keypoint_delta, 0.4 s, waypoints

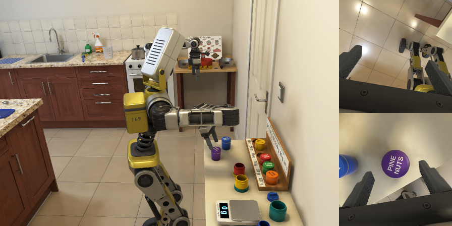R 193 827 1418, 32 94 -14, -42 1 -91, 78. L 136 569 1844, 0 100 0, 14 0 -99, 110. Base. Camera 920, -2 41 91, 100 6 0

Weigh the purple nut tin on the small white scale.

R504512498500500499500500499 L501500500 B500500500
